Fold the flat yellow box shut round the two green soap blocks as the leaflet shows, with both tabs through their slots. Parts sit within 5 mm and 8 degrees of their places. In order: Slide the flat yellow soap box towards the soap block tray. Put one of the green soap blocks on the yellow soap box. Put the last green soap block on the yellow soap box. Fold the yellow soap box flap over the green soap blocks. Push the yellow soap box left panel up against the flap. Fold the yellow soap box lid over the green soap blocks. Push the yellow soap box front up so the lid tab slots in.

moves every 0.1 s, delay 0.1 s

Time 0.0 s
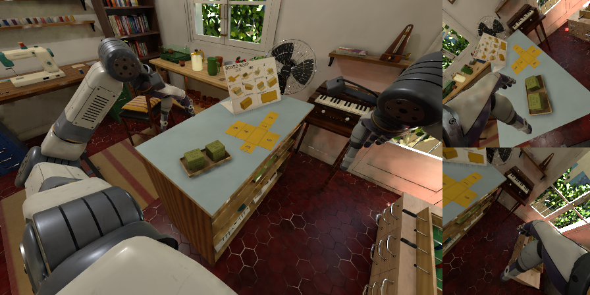C542 R581571326500600500564500577096t515488623i521606624m504606625r487607622l472604602e617547246 L465574366500600500435500424096t515512623i521394624m504394625r487393622l472396602e395579317 E541542

hold
B500502500
B500507500
B500515500
B500523500
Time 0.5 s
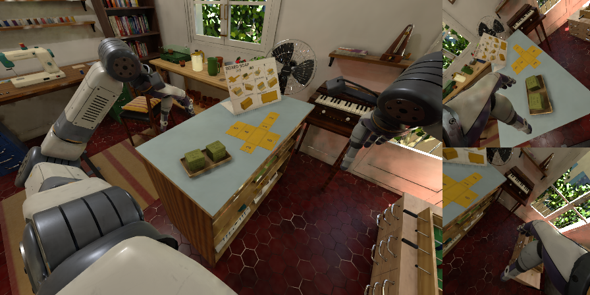C542 R580571326500600500564500577096t515488623i521606624m504606625r487607622l472604602e616547246 L465574366500600500435500424096t515512623i521394624m504394625r487393622l472396602e394579317 E541542

B500531500
B500537500
B500543500
B500549500
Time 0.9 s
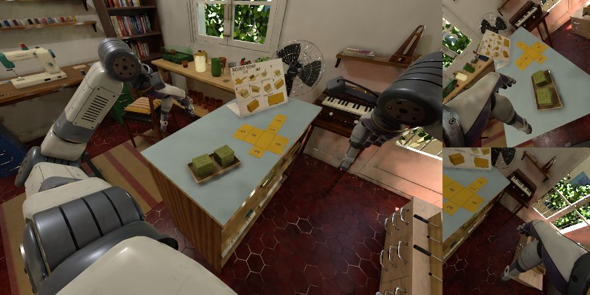C542 R581571326500600500564500577096t515488623i521606624m504606625r487607622l472604602e618547244 L465574366500600500435500424096t515512623i521394624m504394625r487393622l472396602e396579316 E541542

B501554500
B501560500
B500563500
B500566500
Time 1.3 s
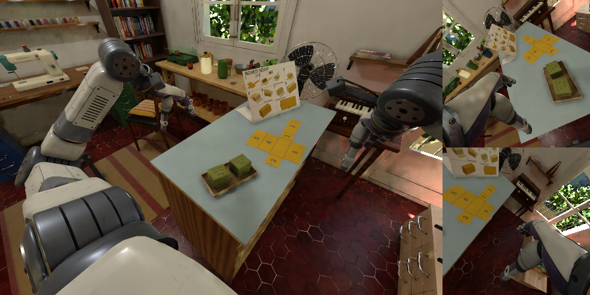C542 R581571326500600500564500577096t515488623i521606624m504606625r487607622l472604602e619547244 L465574366500600500435500424096t515512623i521394624m504394625r487393622l472396602e397579315 E541542

B500570500
B500571500
B501572500
B501573500
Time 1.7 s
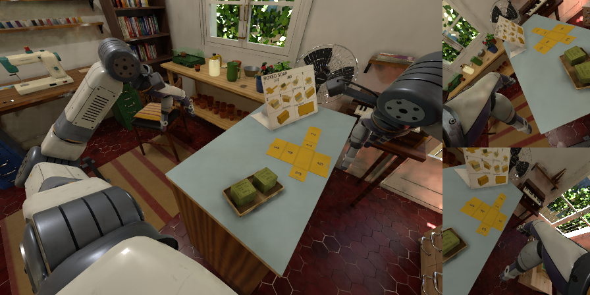C542 R581571326500600500564500577096t515488623i521606624m504606625r487607622l472604602e620547243 L465574366500600500435500424096t515512623i521394624m504394625r487393622l472396602e398579315 E541542

B500573500
B500570500
B500569500
B500566500
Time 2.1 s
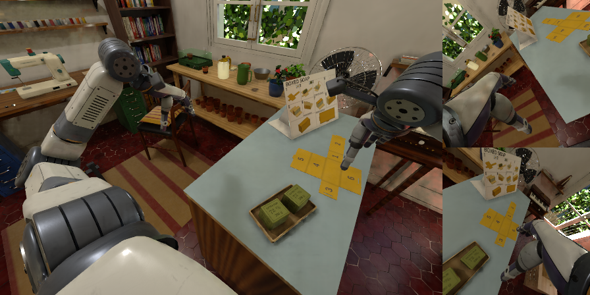C542 R581571326500600500564500577096t515488623i521606624m504606625r487607622l472604602e620547243 L465574366500600500435500424096t515512623i521394624m504394625r487393622l472396602e398579315 E541542

B500562500
B500558500
B501553500
B501548500
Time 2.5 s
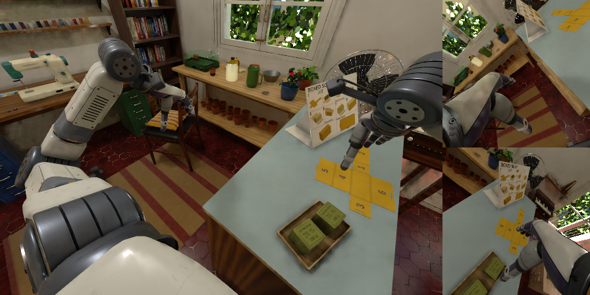C542 R581571326500600500564500577096t515488623i521606624m504606625r487607622l472604602e619547244 L465574366500600500435500424096t515512623i521394624m504394625r487393622l472396602e397579315 E541542

B500541500
B500535501
B500528500
B500521500
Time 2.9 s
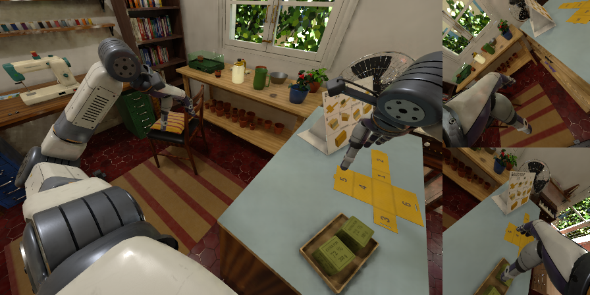C542 R581571326500600500564500577096t515488623i521606624m504606625r487607622l472604602e618547245 L465574366500600500435500424096t515512623i521394624m504394625r487393622l472396602e396579316 E541542

B500513500
hold
hold
hold
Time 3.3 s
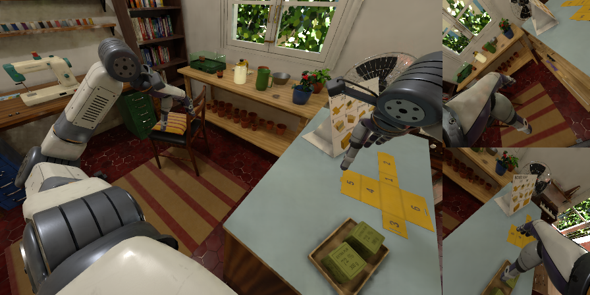C542 R581571326500600500564500577096t515488623i521606624m504606625r487607622l472604602e617547246 L465574366500600500435500424096t515512623i521394624m504394625r487393622l472396602e395579317 E541542

hold
hold
hold
hold
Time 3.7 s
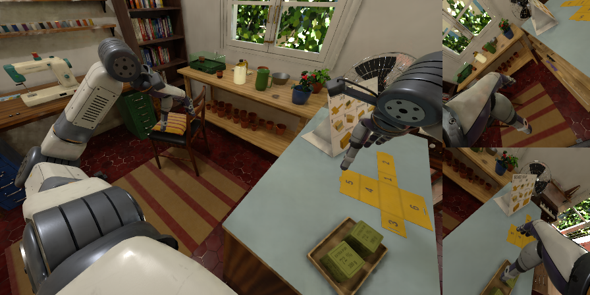C542 R581571326500600500564500577096t515488623i521606624m504606625r487607622l472604602e617547246 L465574366500600500435500424096t515512623i521394624m504394625r487393622l472396602e395579317 E541542

hold
hold
R500504500e500504500 L500504500e500504500
R500512500e500512500 L500512500e500512500
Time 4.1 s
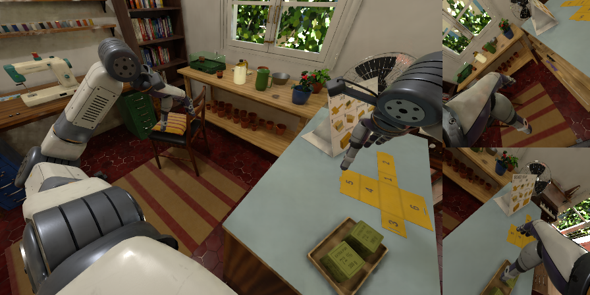C542 R581571326500600500564500577096t515488623i521606624m504606625r487607622l472604602e616547246 L465574366500600500435500424096t515512623i521394624m504394625r487393622l472396602e394579317 E541542

R500520500e500519500 L500520500e500520499
R500526500e501523500 L500525501e500524498
R500525500e500522500 L500524501e500523498
R500519500e500519500 L500520500e500519499
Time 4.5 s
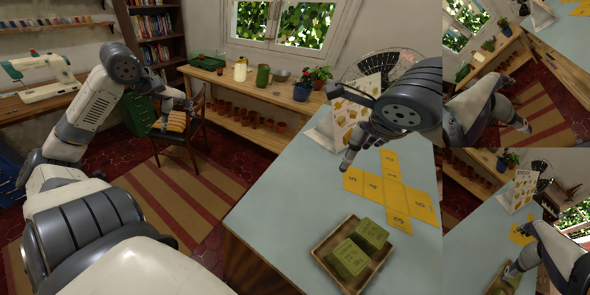C542 R581573326500600500564500577096t515488623i521606624m504606625r487607622l472604602e617547246 L465576366500600500435500424096t515512623i521394624m504394625r487393622l472396602e395579316 E541542

R500516500e500517500 L500517499e500517500
R500517500e500517500 L500517499e500518500
R500516500e500517500 L500516500e500517501
R500511500e499514501 L500512501e500513503
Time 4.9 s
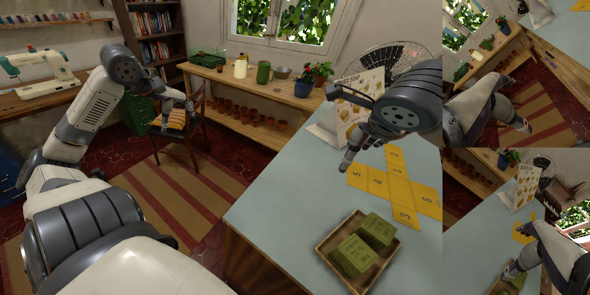C542 R581573326500600500564500577096t515488623i521606624m504606625r487607622l472604602e617548246 L465576366500600500435500424096t515512623i521394624m504394625r487393622l472396602e395580316 E541542

hold
hold
hold
R500501500
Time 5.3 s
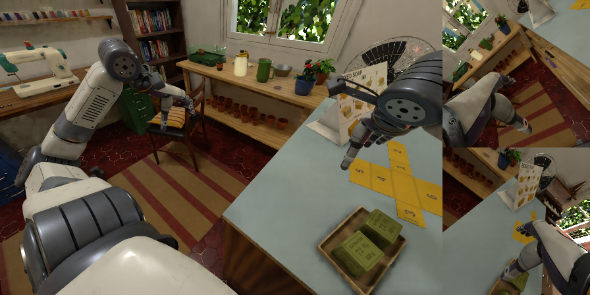C542 R581571326500600500564500577096t515488623i521606624m504606625r487607622l472604602e617547246 L465574366500600500435500424096t515512623i521394624m504394625r487393622l472396602e395579317 E541542

hold
L500500500 E492501
E468505
E435511
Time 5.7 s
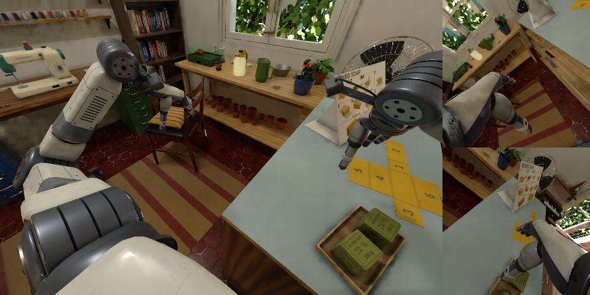C542 R579571327500600500563500578096t515488623i521606624m504606625r487607622l472604602e616547248 L463574366500600500437500423096t515512623i521394624m504394625r487393622l472396602e393579315 E540542

E403516
E384519
E382519
E401516
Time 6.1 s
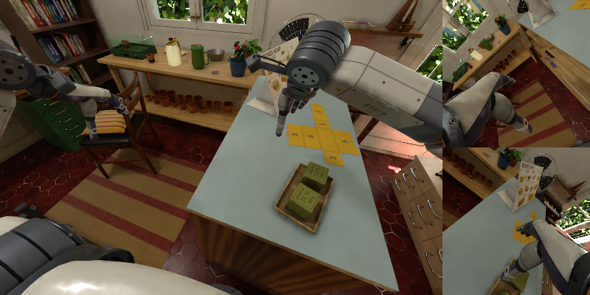C546 R535570351500600500528500596096t515488623i521606624m504606625r487607622l472604602e600546292 L413573341500600500472500404096t515512623i521394624m504394625r487393622l472396602e368578267 E517546

E435510
hold
hold
hold
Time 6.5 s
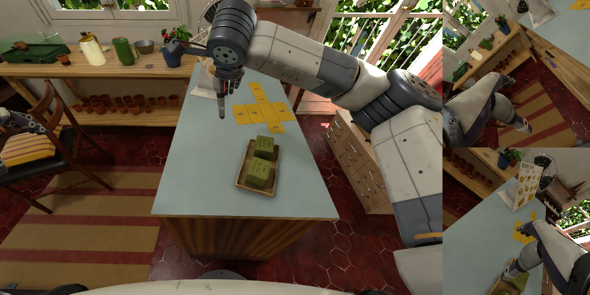C548 R500569356500600500500500600096t515488623i521606624m504606625r487607622l472604602e579545318 L385572312500600500500500400096t515512623i521394624m504394625r487393622l472396602e363577229 E501549

hold
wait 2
Rt500496499i501506498m500507499r499506498l499503498
Rt501487494m500514496r498514495l497504497
Rt502482492i502506498m501514496r497514494l495504498
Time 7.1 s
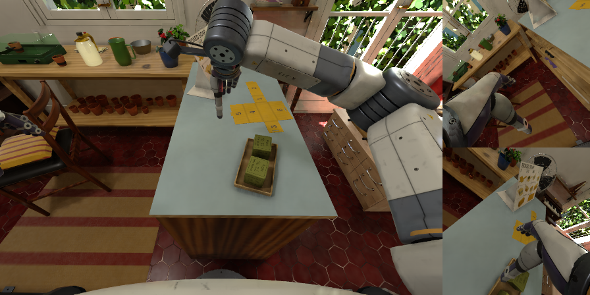C548 R499569356500600500499500600096t515486622i522608623m504610625r487610621l471605602e578545319 L385572311500600500501500400096t515512623i521394624m504394625r487393622l472396602e363577228 E500549

Rt502486493i502506498m501514495r498513493
Ri502506497m500514493r498513492l497504497
Ri501506497m500514493r499513492l498504497
Ri501506497m500513492r499512491l499504497
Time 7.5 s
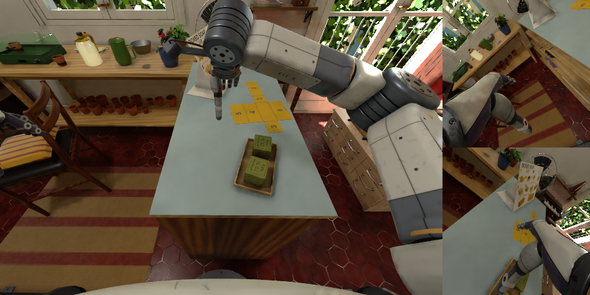C548 R499569356500600500499500600096t517470615i524614621m504630617r484629611l467609599e578545319 L385572311500600500501500400096t515512623i521394624m504394625r487393622l472396602e363577228 E500549

Ri501506497m500509494r499511490l499504496
Ri501505497m500507496r499510490l499504497
Ri500505496m500505497l498504496
Ri500505497m500504498l498505495
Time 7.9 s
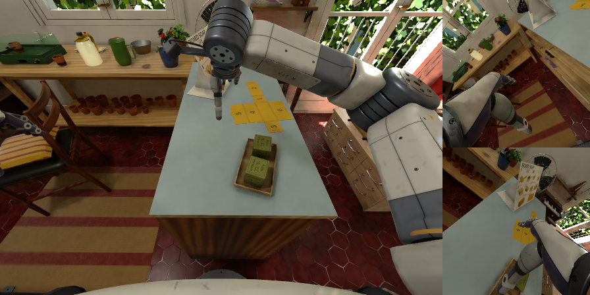C548 R499569356500600500499500600096t517469614i525620617m504642610r483643599l465615595e578545319 L385572311500600500501500400096t515512623i521394624m504394625r487393622l472396602e363577228 E500549

Ri500505496m500504497
R502501501i501505497m500504498l498506494 L501500500500501500500t500496501i500505501m500505500r500505500l500503502
R509504509i501505496m500504497l498505494 L505499502500505500500
R519507518499501500500m500504497 L509497503500509500500t500496501i500506501m500505500r500505500l500503502
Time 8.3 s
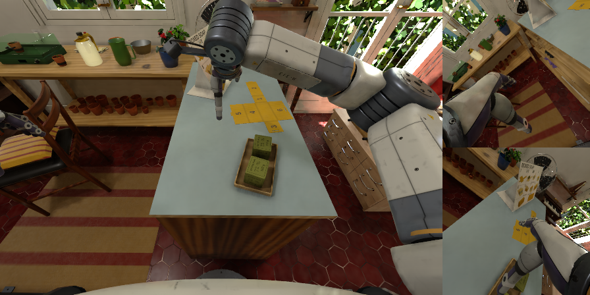C548 R499569357500600500499500600096t517469614i525624615m504648607r483645597l462621588e579545319 L385572312500600500499500400096t515510624i521398625m504397625r487396622l472397603e363577228 E500549

R528510526498502500500i500505496m500504496l499503496 L512496505500512500500t500496501i500502500m500501500r500504500l500503502
R533512530498502500500i500505496m500504497l499503496 L513496506500514500500t500489502i500505501m500502500
R536514533499502501500l499503496 L515496506500516500500t500496501i500501500m500501500
R538515535499502501500i500505496m500501499l499502497 L517495506500518500500t500492501i500504501m500503500
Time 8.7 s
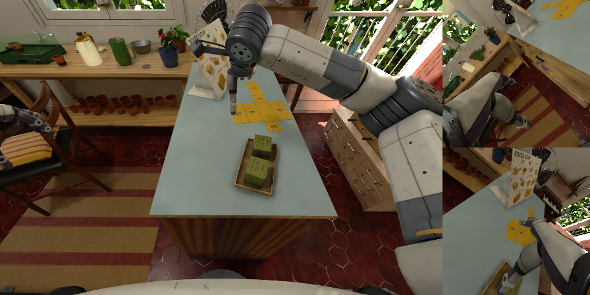C548 R511574368500600498501502600096t517469614i525626614m504653602r483645597l462623585e585548317 L390570314500600500481500402085t515502625i521403626m504400625r488401622l472402606e362574230 E500549

R538515535499502500500 L518495506500520500500t500502500i500499500m500501500
R538514535499502500500i501505496l499502497 L517495507500519499500t500495500i500503500m500502500
R537515535498502500500i501505496 L517495507500519499500t500505498i500498499m500501500
R538514535498503500500i501505496 L517495506500519500500
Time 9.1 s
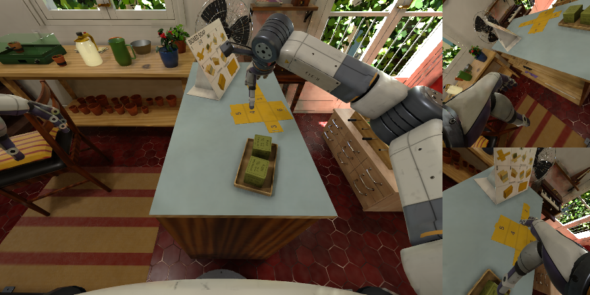C548 R527580383500600495504505600096t517469614i525628612m504654602r483645597l461624585e592551314 L398568316500600500454500411080t515499626i521405626m504402625r488401622l472402606e361568233 E500549

R538514535i500505496 L518495506500519500500t500506499
R538515535499502500500i500505496 L517495507500519499500
R537518534499502500500i500505495 L518494507500519499500i500499500
R534523532499502500500i501505495 L517494507501519500500
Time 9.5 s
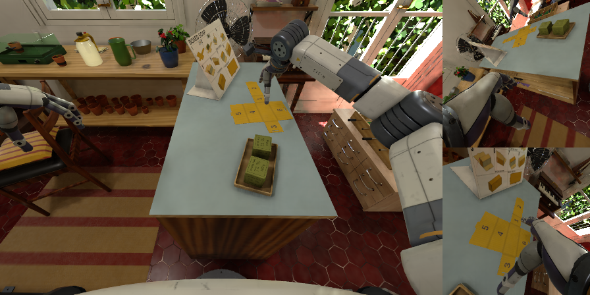C548 R543586398499600492507508599096t517469614i525634608m504654602r483645597l461624584e593553313 L405566319500600500431500428088t515505625i521402625m504402625r488401622l472402606e359558237 E500549

R529532528500502500500i501505495 L517495506501519500500
R522539522500502500500 L517496506500519500500
R514546513i500505495 L515496506500516500500
R507548507i500504495 L513496505500514499500m500499500
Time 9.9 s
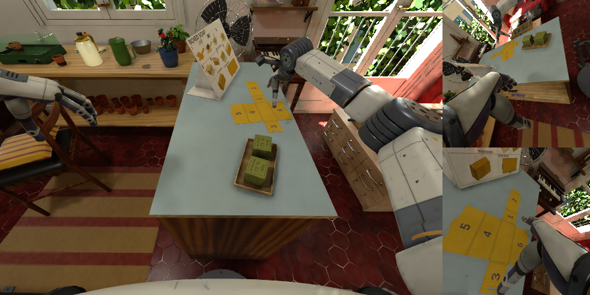C548 R554600409499600490510510599096t517469614i526637604m504654602r483645597l461624584e590558315 L412564322499600500414499450088t515505625i521401625m504402625r488401622l472402606e360545242 E500549

R502541502i500504495 L511497504500512499500e504484512
R499527500i501504495 L510497504500510500500
R499514500 L506498502500506500500
R500505500
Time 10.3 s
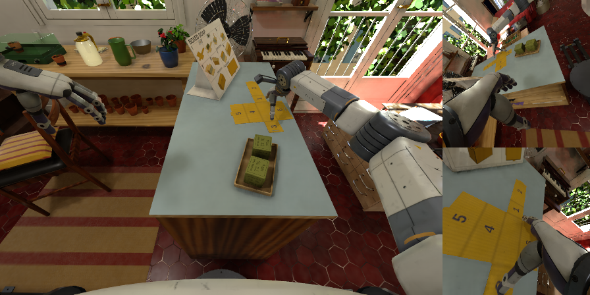C548 R555615409499600491510509599096t517469614i526640602m504654602r483645597l461624584e589565314 L417562324500600500407500464088t515505625i521401625m504401625r488401622l472402606e361537246 E500549

Ri500504495
Ri500504495 L499500500500500500500
hold
R500501500i501504495
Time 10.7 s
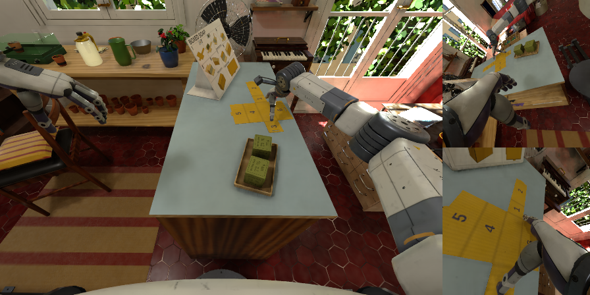C548 R556616410499600491510509599096t517469614i526641600m504654602r483645597l461625584e589565314 L417562324500600500406500465088t515505625i521402625m504401625r488401622l472402606e362536247 E500549

R500507500i501504495
R499514500i501504495
R499517500i500503496
R499515500
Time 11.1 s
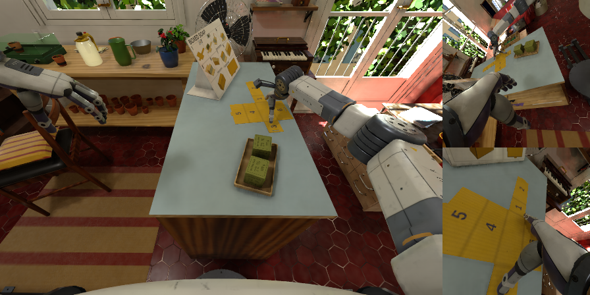C548 R555620410499600491510509599096t517469614i527645596m504654602r483645597l461625584e589567314 L417562324500600500406500465088t515505625i521401625m504401625r488401622l472402606e362536247 E500549

R499511500
R499509500
R500508500m500499501
R499508500m500497503
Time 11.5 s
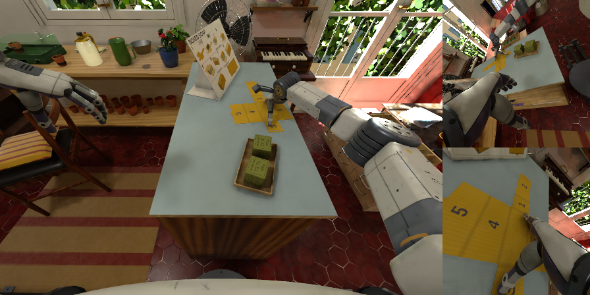C548 R555624410499600492510508599096t517469614i527645596m504655600r483645597l461625583e588569314 L417562324500600500406500465088t515505625i521402625m504401625r488401622l472402606e362536247 E500549

R491508499498502500500m501495506
R481507498498505500500t499501500m501493507e487506504
R471507496499507500500t500501501m503491510
R465507496499508500500t500502501m505490510
